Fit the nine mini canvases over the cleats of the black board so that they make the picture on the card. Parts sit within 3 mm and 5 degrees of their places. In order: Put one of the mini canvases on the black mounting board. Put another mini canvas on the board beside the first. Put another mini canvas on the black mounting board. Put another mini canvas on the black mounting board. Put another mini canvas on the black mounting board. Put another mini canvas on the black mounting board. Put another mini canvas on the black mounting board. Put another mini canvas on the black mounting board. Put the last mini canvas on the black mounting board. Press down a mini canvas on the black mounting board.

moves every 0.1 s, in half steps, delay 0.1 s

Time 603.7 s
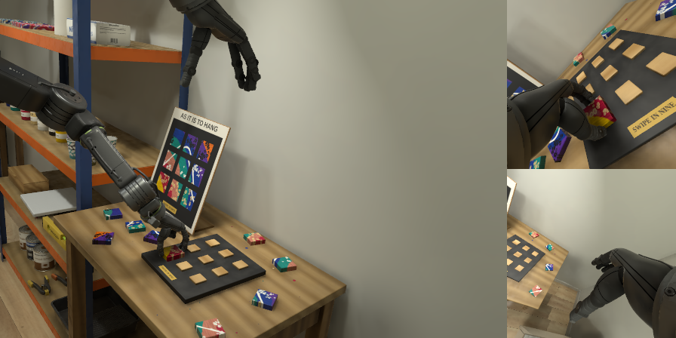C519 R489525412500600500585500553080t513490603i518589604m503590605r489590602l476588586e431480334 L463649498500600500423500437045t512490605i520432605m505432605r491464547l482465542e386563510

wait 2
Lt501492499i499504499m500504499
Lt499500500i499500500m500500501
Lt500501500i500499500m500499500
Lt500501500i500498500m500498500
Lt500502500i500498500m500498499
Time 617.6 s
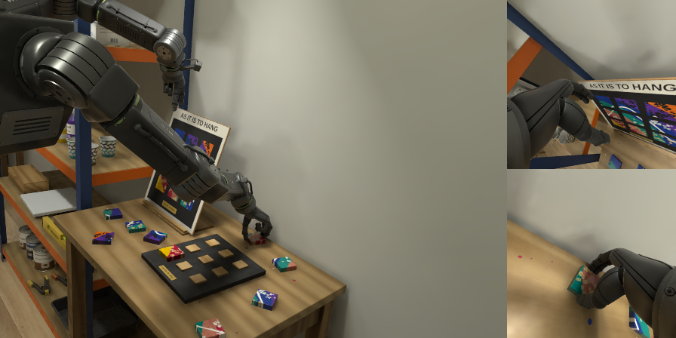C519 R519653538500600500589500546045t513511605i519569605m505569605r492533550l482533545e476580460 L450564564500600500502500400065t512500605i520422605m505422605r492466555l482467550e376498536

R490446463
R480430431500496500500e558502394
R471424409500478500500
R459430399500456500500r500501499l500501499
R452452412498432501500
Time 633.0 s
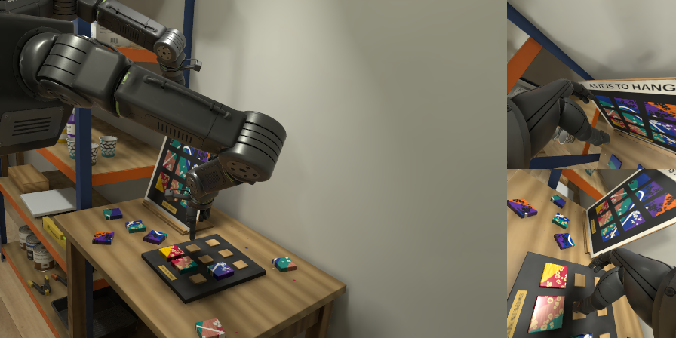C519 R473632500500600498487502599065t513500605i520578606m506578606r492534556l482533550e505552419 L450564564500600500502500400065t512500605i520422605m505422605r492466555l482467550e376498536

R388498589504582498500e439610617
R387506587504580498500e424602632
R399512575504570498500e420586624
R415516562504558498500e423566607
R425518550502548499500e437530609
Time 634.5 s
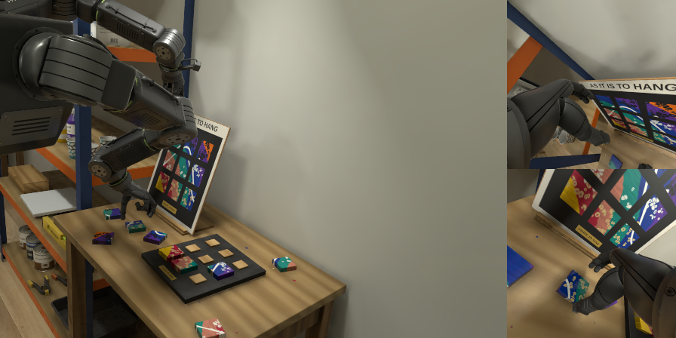C519 R428645537500600499586500552066t513500605i520579606m506579606r492534556l482533550e460560489 L449564565500600500502500400065t512500605i520422605m505422605r492466555l482467550e376498536

R498506501
hold
hold
hold
hold
hold
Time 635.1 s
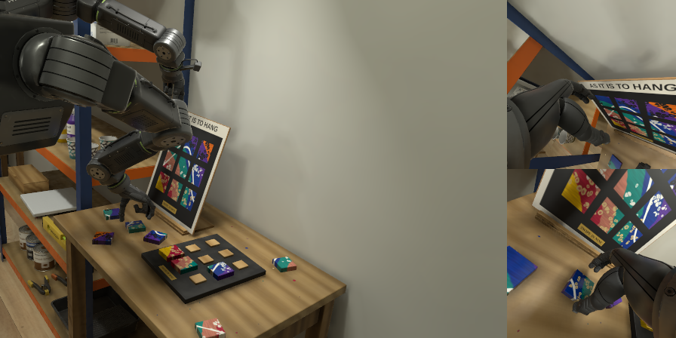C519 R428647538500600500586500550066t513500605i520579606m506579606r492534556l482533550e458561489 L450564565500600500502500400065t512500605i520422605m505422605r492466555l482467550e376498536

R501498497
hold
hold
R501498497
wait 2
R501506497500502500500
R501514497
R501524497
R499528498t500502500i500498500m500498500e488526490
R498528496t500508500i500493500m500492500e489530488
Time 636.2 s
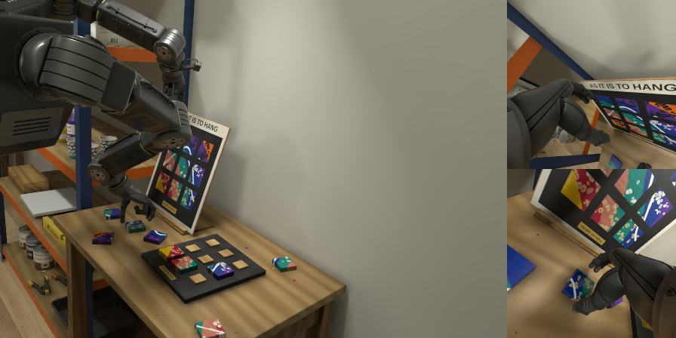C519 R428649538500600500587500549066t513500605i520579606m506579606r492534556l482533550e458562489 L450564565500600500502500400065t512500605i520422605m505422605r492466555l482467550e376498536

R499524498t500511500i500489500m500488500e492530484
R499516498t500511500i500489500m500489500
Rt500504500i500499500m500498500
Rt500509499i499498500m500497499r500500498l500500499
Rt500515498i499495499m500495498l500500498
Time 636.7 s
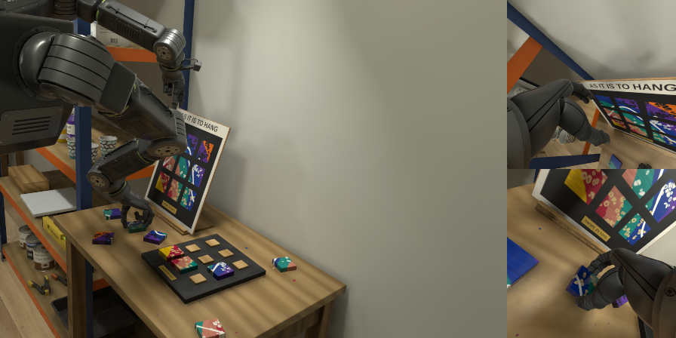C519 R428653538500600500587500549047t513509605i520569606m506569606r492534556l482533550e456567487 L450564564500600500502500400065t512500605i520422605m505422605r492466555l482467550e376498536

Ri499493499m500493498r500500497
Rt501515498i500491499m499491498l501500498
Rr500500498l501500498
Rr500500498
R499496498m500491499r500500498l500500498
R499484498
R501466497500498500500r499500498l500500498
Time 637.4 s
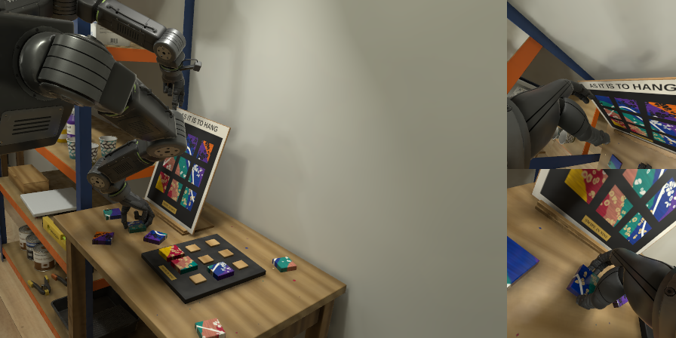C519 R428653538500600500587500549045t513511604i520569605m505569605r492534551l483533546e456567486 L450564564500600500502500400065t512500605i520422605m505422605r492466555l482467550e376498536

R506434490500490500500e540444513
R516410478500474500500e564414514
R531416464500450500500r500501498l500501499e585402503
R544442446497428499500e603414478
R554470434497412499500e617442447
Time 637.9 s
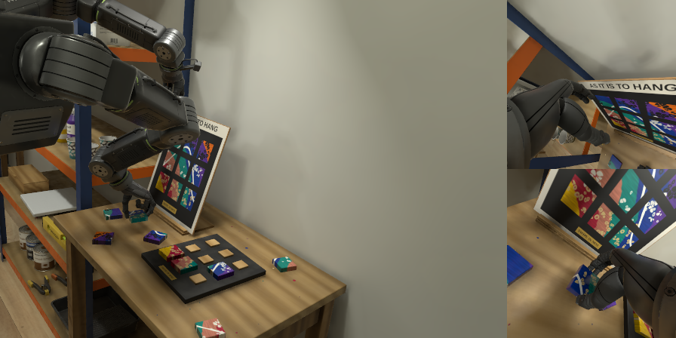C519 R430642536500600501581500558045t513511605i520568605m505568605r492534549l482533544e464557488 L449564565500600500502500400065t512500605i520422605m505422605r492466555l482467550e376498536

R557488428497404499500e623462421
R558496425498400501500e625486393
R555498424498398501500e620494375
R557500423500398500500e610496365
R556500426501398502500
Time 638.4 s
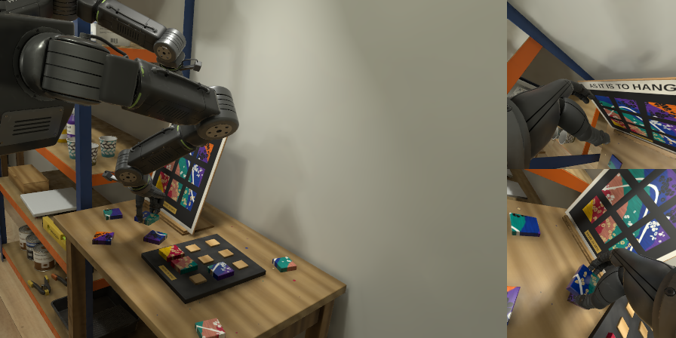C519 R441639524500600499534501594045t513511605i520568605m505568605r492534548l482534543e487549474 L450564564500600500502500400065t512500605i520422605m505422605r492466555l482467550e376498536

R559500427501398502500
R559500427501396502500
R559500427501396502500
R557500428500398500500
R552500435500410500500
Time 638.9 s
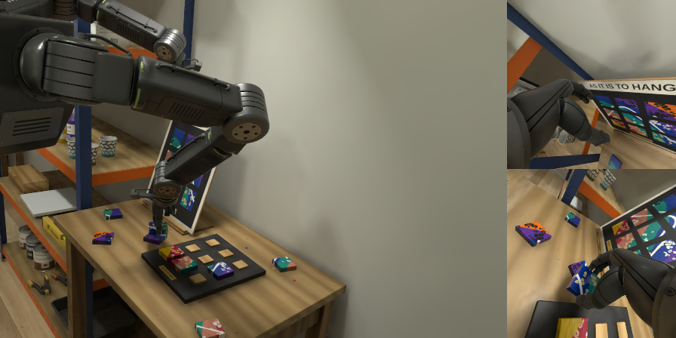C519 R452639511500600500468500595045t513511605i520568605m505568605r492534548l482534543e501543455 L450564564500600500502500400065t512500605i520422605m505422605r492466555l482467550e376498536

R545500443498422501500
R540498450498430501500e505474493
R541500448498426501500e507486483
R548502439497416499500e510504468
R556502433496408497500e512516458
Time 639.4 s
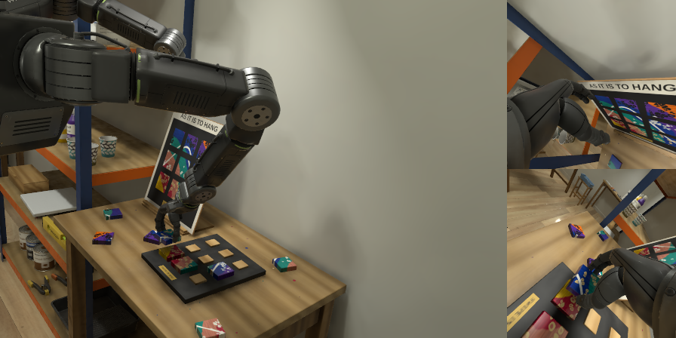C519 R460639500499600501424499565045t513511605i520568605m505568605r492534548l482534543e504535450 L450564564500600500502500400065t512500605i520422605m505422605r492466555l482467550e376498536

R560502429498402496500e511528452
R562504428498400496500e507538453
R564502427499398498500e504540460
R562502428497400499500e501540470
R562502428497400499500e499536476
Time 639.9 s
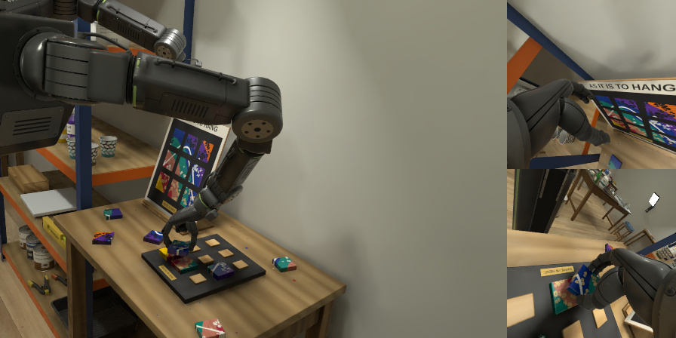C519 R471639488500600501400500509045t513511605i520568605m505568605r492534548l482534543e506540441 L450564564500600500502500400065t512500605i520422605m505422605r492466555l482467550e376498536

R556504433497406499500
R551506438499414498500
R541510449499428498500
R532514461499444498500
R518514475497462499500
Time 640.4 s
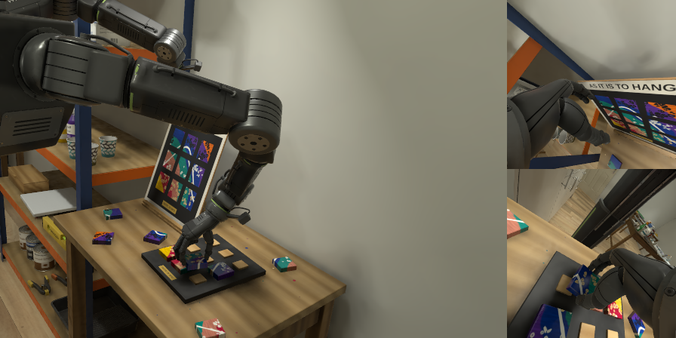C519 R481640476500600501413500452045t513511605i520568605m505568605r492534548l482534543e506544438 L450564564500600500502500400065t512500605i520422605m505422605r492466555l482467550e376498536

R510512484497476499500
R503508492499488498500
hold
hold
hold
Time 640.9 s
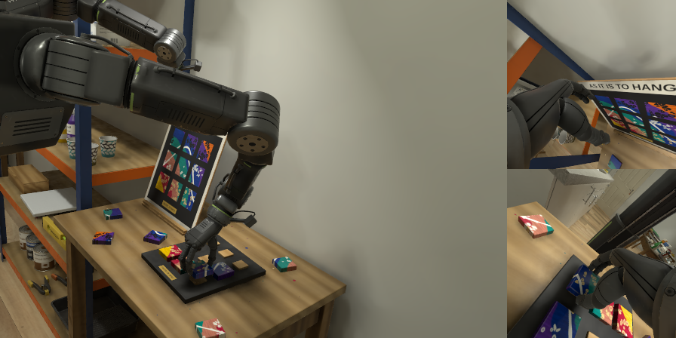C519 R484643472500600500422500437045t513511605i520568605m505568605r492534548l482534543e505545440 L450564564500600500502500400065t512500605i520422605m505422605r492466555l482467550e376498536

hold
hold
hold
R496498500
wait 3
R496506502
R496516502
R496524502
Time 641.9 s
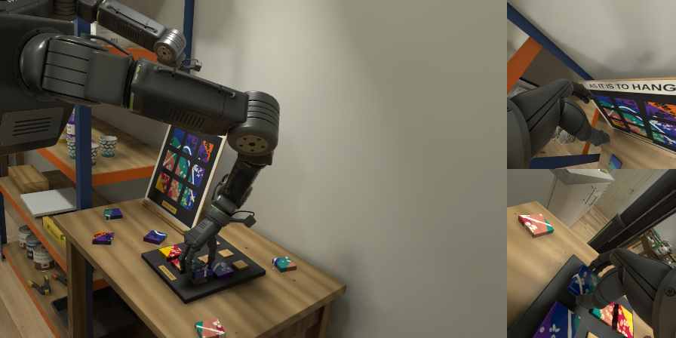C519 R484643472500600500422500437045t513511605i520568605m505568605r492534548l482534543e505545440 L450564564500600500502500400065t512500605i520422605m505422605r492466555l482467550e376498536

R496526502
R497524499
R497520499
R497516499
R497510499
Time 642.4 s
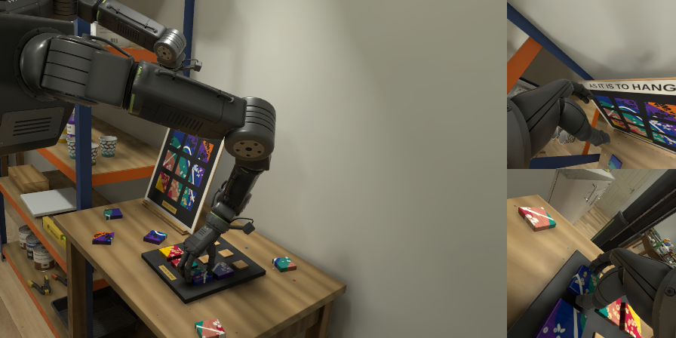C519 R484648473500600500422500437045t513511605i520568605m505568605r492534548l482534543e504548442 L450564564500600500502500400065t512500605i520422605m505422605r492466555l482467550e376498536

R497506499
R497502499
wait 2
Rt500508499i499496500m500496499r500501500
Rt500501500i500500501m500499500r500500499
Rt500499500i500501500m500501500r500499500
Rt500499500i500502500m500502500r500499500
Rt500498500i500502499m500502500
Rt500498500i500502500m500502500
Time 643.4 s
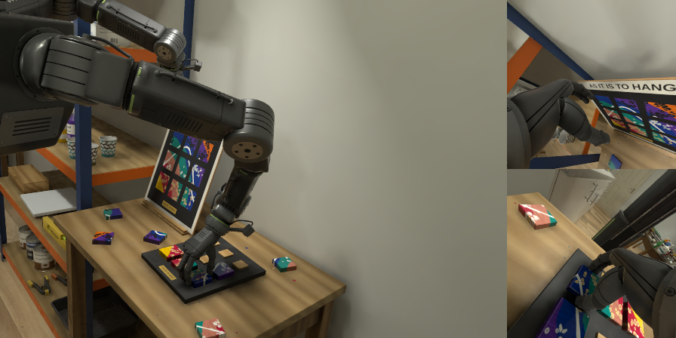C519 R484650473500600500422500437049t513509604i520570606m505570605r492534548l482534543e503549443 L450564564500600500502500400065t512500605i520422605m505422605r492466555l482467550e376498536

Rm500502500
Rm500501500r500500503l500499502
R497490499r500499503l500499504
R497478499r500500505
R502460486500502500500r500500504
R509442461500506500500l500500501
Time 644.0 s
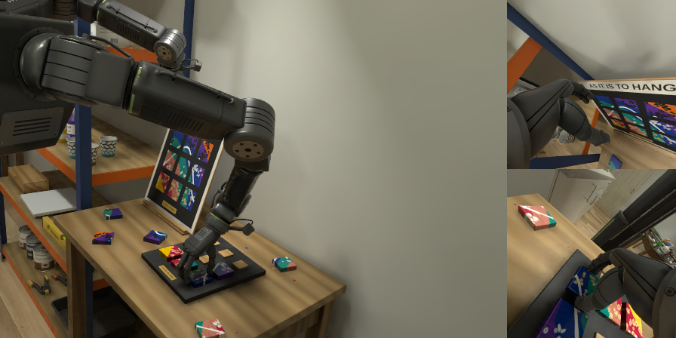C519 R484648473500600500422500437052t513507604i520572606m505572605r492533552l482533547e504549442 L450564564500600500502500400065t512500605i520422605m505422605r492466555l482467550e376498536

R519442427500510500500r500500502l500500501
R528460393500516500500l500500501
R535484367500520500500t500494500i500505500m500506500r500500501l500500501
R538500355498522501500t500493500i500506500m500507500r500501501l500500501e499488368
R537512357498522501500l500500501e490496377
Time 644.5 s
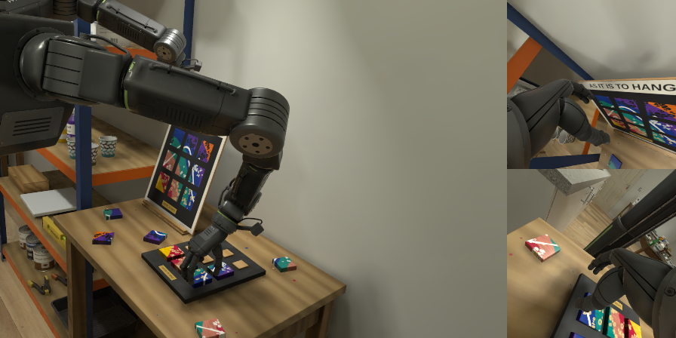C519 R489641457501600501417501444058t513504605i520575606m506575605r492533555l482533548e507542426 L450564564500600500502500400065t512500605i520422605m505422605r492466555l482467550e376498536

R535518367498520501500m500502500l501500501e486498395
R530524388500516500500i500501500
R522528417499512498500
R513526446l500500501
R507520470
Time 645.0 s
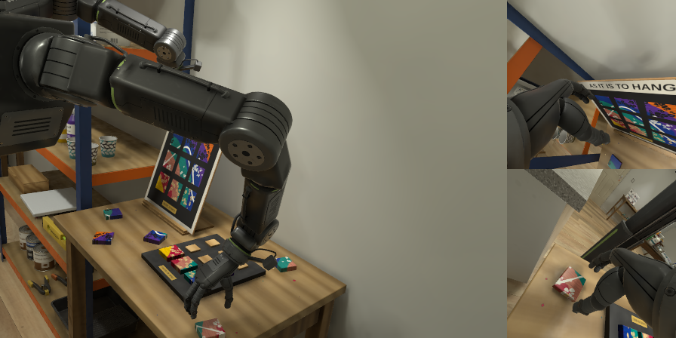C519 R495645435500600500411500453066t513500604i520578606m506579605r492534555l482533549e505541407 L450564564500600500502500400065t512500605i520422605m505422605r492466555l482467550e376498536

R502514486500502500500
hold
hold
hold
hold
R497504499
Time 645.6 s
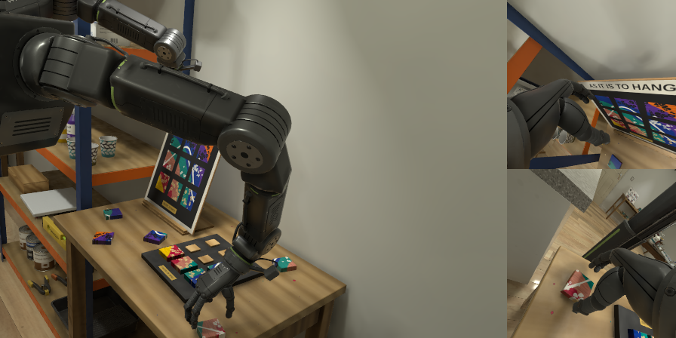C519 R496647432500600500411500455066t513500604i520578606m506579605r492534555l482533550e505542406 L450564564500600500502500400065t512500605i520422605m505422605r492466555l482467550e376498536

R497512499
R499522498
R497528499t500503500i500498500m500497500
R498528501t500509500i500493500m500492500
R497522499t500512500i500489500m500488500
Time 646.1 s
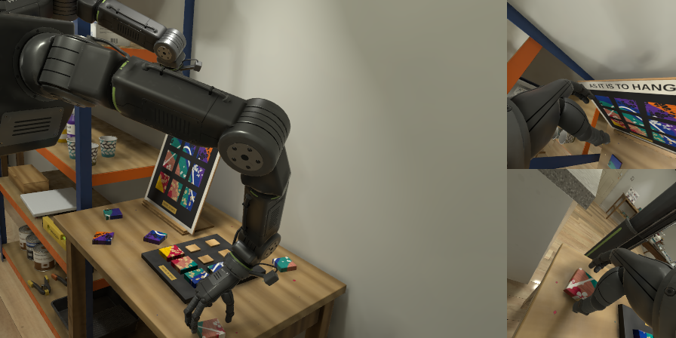C519 R496651432500600500411500455063t513501604i520577606m506577605r492534555l482533550e505543408 L450564564500600500502500400065t512500605i520422605m505422605r492466555l482467550e376498536

R497514499t500510500i500489500m500490500
Rt500504500i500499500m500498500l500500499
R497502499t500510499i499498500m500497499r500500498l500500498
Rt501516498i499496499m500494498
Ri499494499r500500497l501500498
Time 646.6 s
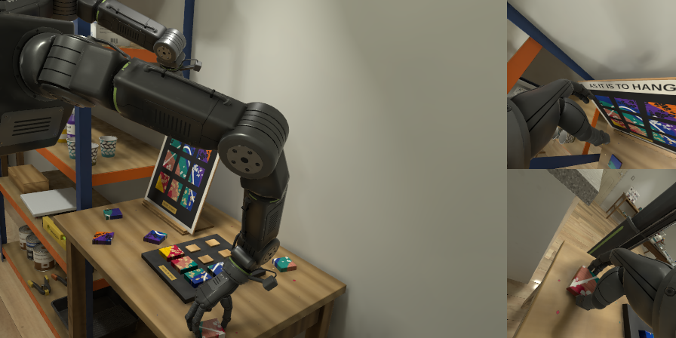C519 R496653432500600500411500455046t513510604i520570606m506569605r492534554l482533549e505545410 L450564564500600500502500400065t512500605i520422605m505422605r492466555l482467550e376498536

Rt501515498i500492499m499491498l501500498
Rr500500498
Rt500515498r500500498l500500498
R497496499m500491499r500500498l500500498
R497484499
R498466501500504500500r499500498l500500498
R498434510500512500500
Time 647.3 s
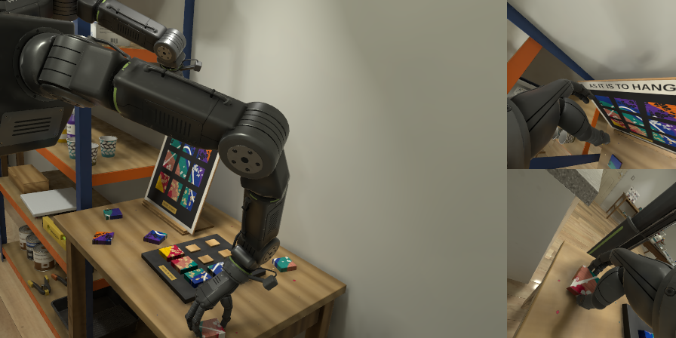C519 R496652432500600500411500455045t513511604i520569605m505569605r492534550l482533545e505545410 L450564564500600500502500400065t512500605i520422605m505422605r492466555l482467550e376498536

R498412523500524500500
R496418545500548500500r500501498l500501499
R495442565500568500500
R497468582500586500500
R498486591500594500500
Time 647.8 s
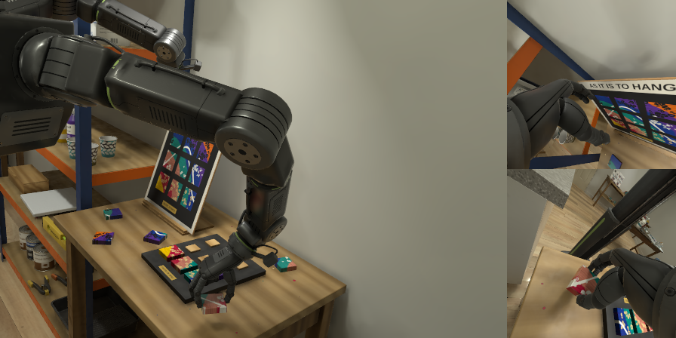C519 R495640439501600500402501478045t513511604i520569605m505569605r492535548l482534543e504539402 L450564564500600500502500400065t512500605i520422605m505422605r492466555l482467550e376498536

R497494594500596500500
R497498594501598502500
R494500593501598502500
R493500591503600501500
R489500591502600499500
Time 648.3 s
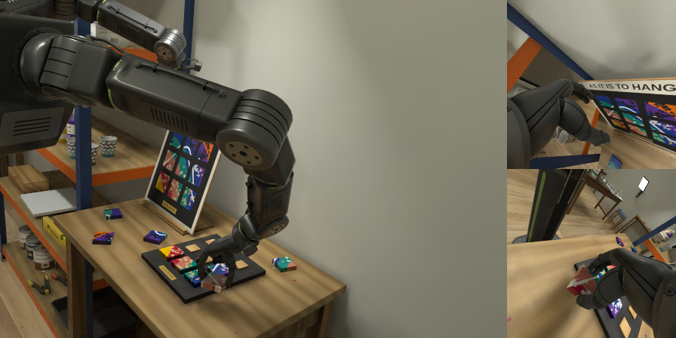C519 R495639457500600499408500539045t513511604i520569605m505569605r492535547l482534543e505539403 L450564564500600500502500400065t512500605i520422605m505422605r492466555l482467550e376498536

R486500591502600499500e505502518
R481500591502598499500
R477500586502596499500
R476500571502580499500
R476494558505560502500
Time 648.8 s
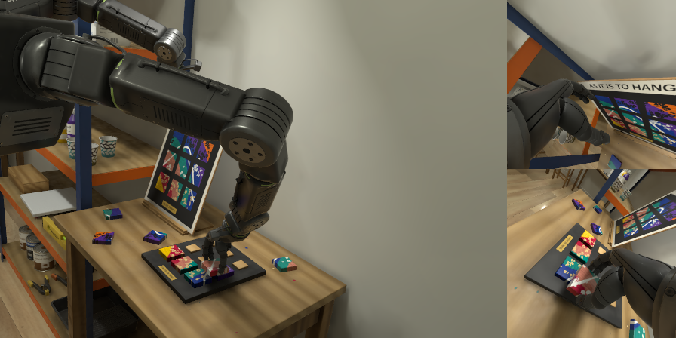C519 R493640473501600498450502586045t513511604i520569605m505569605r492535547l482534543e505539406 L450564564500600500502500400065t512500605i520422605m505422605r492466555l482467550e376498536

R481492541505544502500e513474561
R485494532503536501500e509482547
R490498525499532498500e505494536
R491500522498532496500e502502526
R483500533499544498500e500516527
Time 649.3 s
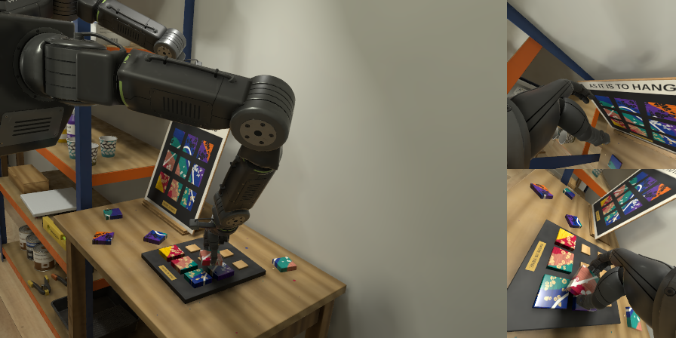C519 R490639482500600501477499597045t513511604i520569605m505569605r492535547l482534543e508535416 L450564564500600500502500400065t512500605i520422605m505422605r492466555l482467550e376498536

R472500550500564500500e499530532
R461500568500580500500e495550543
R455500575498590501500e490566555
R452500577498594501500e486568573
R452502577500596500500e480568591
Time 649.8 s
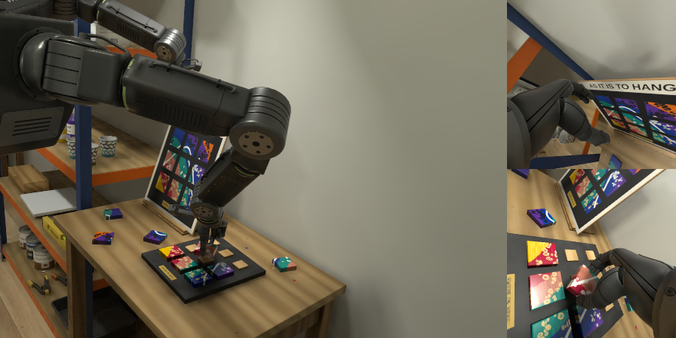C519 R485640492500600500521500598045t513511604i520569605m505569605r492535547l482534543e507541423 L450564564500600500502500400065t512500605i520422605m505422605r492466555l482467550e376498536

R453502574500592500500e473566604
R454504569502584499500t502516498r500501499l500501499e466562605
R462508558501570497500e466552592
R469512545501554497500e467544576
R480514531501536497500e474532554
